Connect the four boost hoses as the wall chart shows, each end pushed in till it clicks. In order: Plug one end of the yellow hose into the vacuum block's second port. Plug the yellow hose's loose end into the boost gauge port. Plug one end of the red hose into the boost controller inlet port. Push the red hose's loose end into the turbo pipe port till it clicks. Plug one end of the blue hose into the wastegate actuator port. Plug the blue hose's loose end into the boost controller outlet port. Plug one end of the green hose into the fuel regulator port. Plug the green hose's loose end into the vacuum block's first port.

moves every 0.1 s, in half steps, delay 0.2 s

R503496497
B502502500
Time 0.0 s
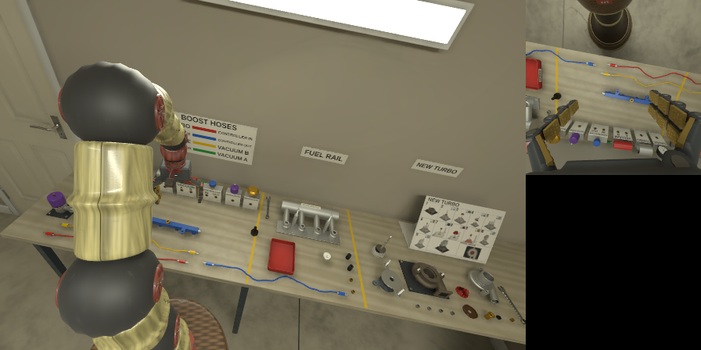C540 R447674401500600500400500490132e459541318

B507506500
B514511500
R497500503 B521517500
B527522500
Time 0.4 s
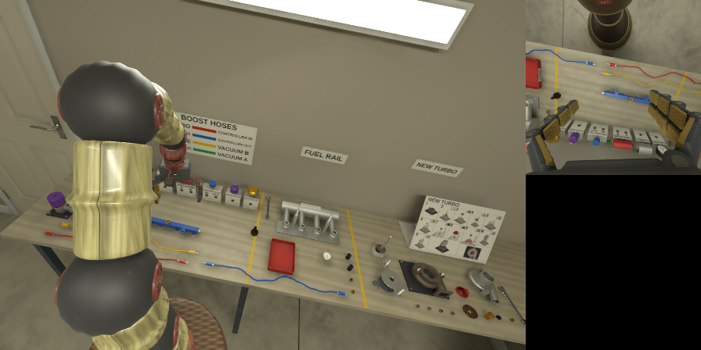C540 R445673402500600500400500490132e457541319

B532526499
B536528499
B537530500
B538530500
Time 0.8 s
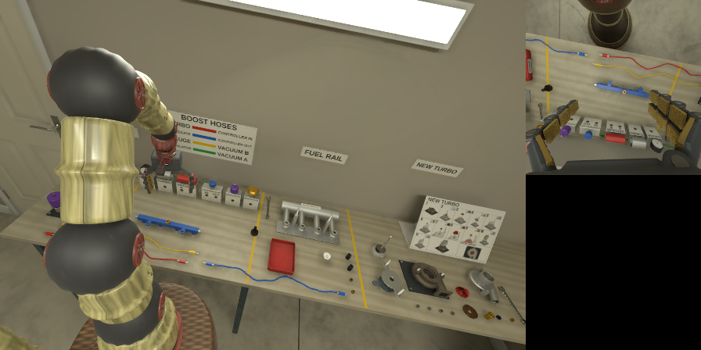C540 R434674415500600499400500491132e447542330

B537529499
B535528499
B531525500
B526521500
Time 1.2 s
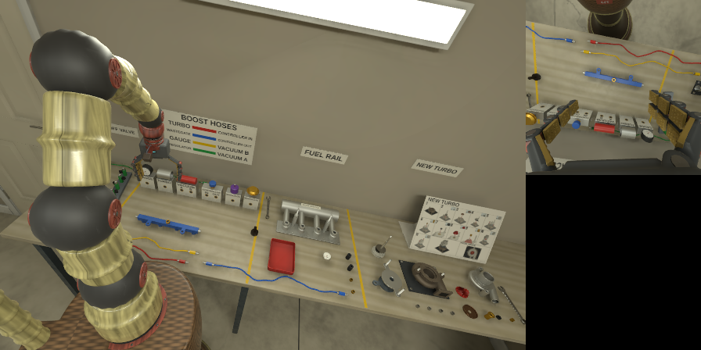C540 R420674429500600499400500491132e433541344

B520516500
B513511500
hold
hold
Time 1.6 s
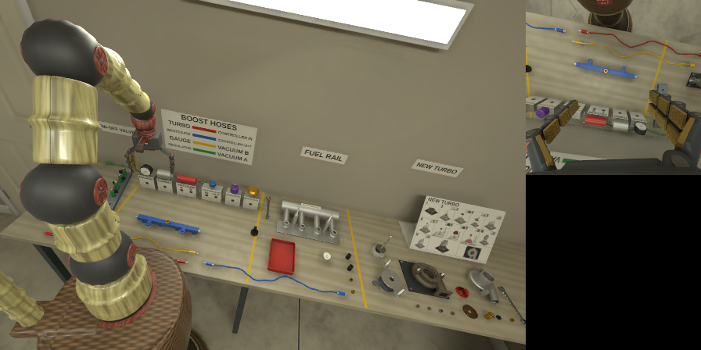C540 R410674439501600499400501491132e423541355

hold
hold
hold
hold
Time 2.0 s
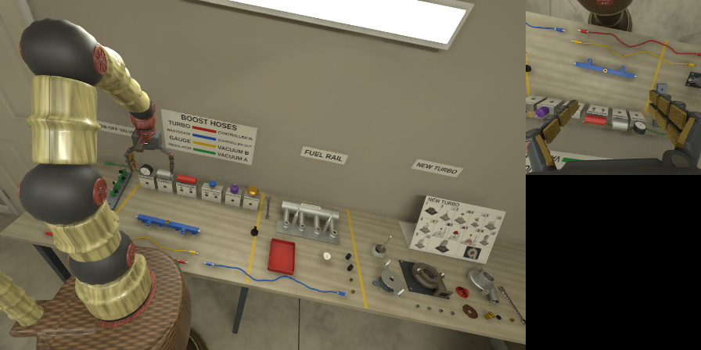C540 R410674439500600500400500491132e422541356

hold
hold
hold
hold
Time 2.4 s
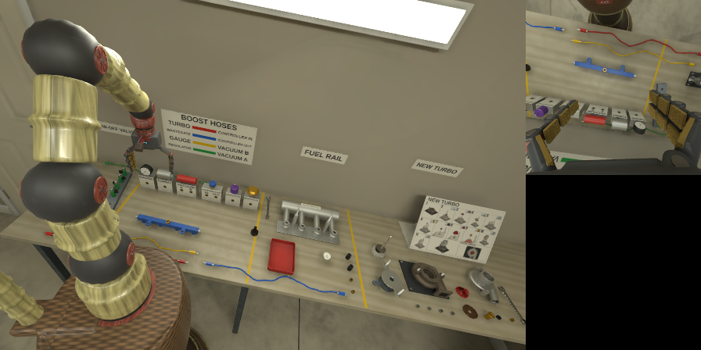C540 R410674440501600499400500491132e422541357

R515510487500514500460
R530526473500530500460
R546544456500546500460
R557554447500556500500
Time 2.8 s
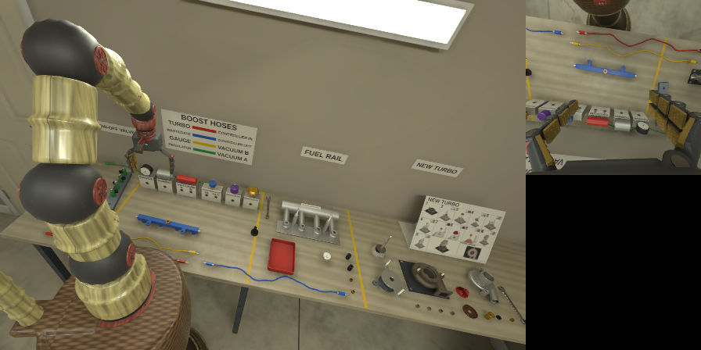C540 R412676438501600499400501498132e422541356

R563558441501562501500
R564560440500564500460
R564562440500564497460
R564562442500564497460
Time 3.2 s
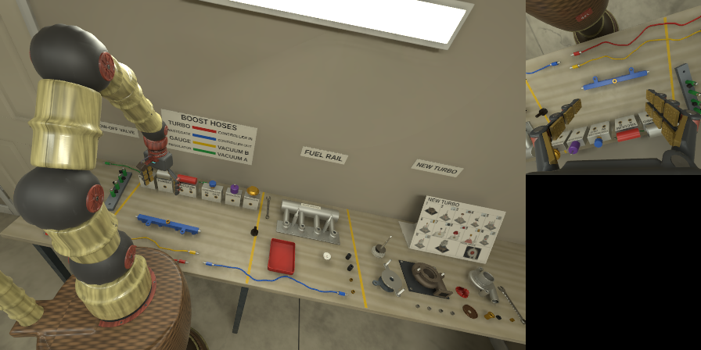C540 R424688426499600500409499541120e425542355

R563562441501564499460
R563562441500566500460
R564562440499566499460
R564562440500564497460
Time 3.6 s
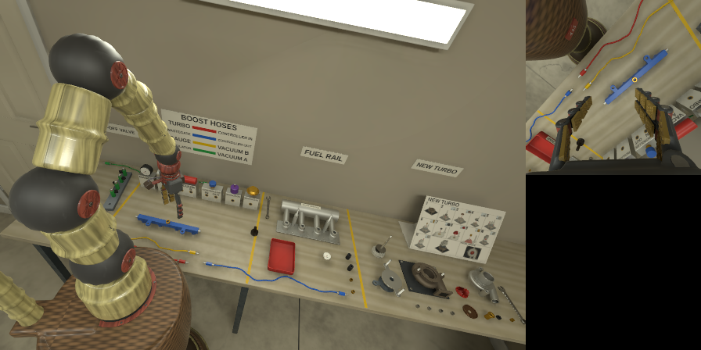C540 R436701416499600500434500576088e430545356

R560568441500564497464
R553576448500562497500
R537584466500554497500
R519586482501542499500
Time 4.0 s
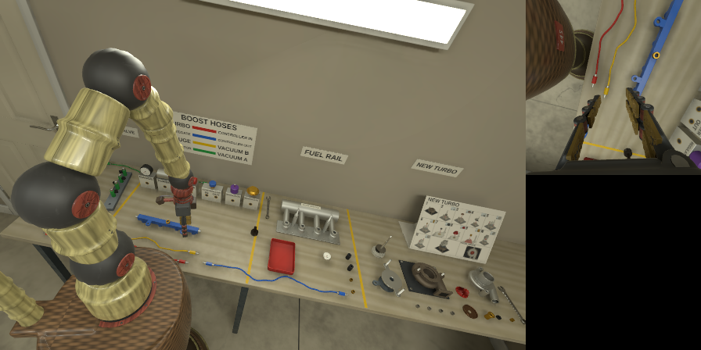C540 R450717401499600500485500599047e438551362

R505568494501526499500
R500544497501514499500
R499520499501506499500
hold
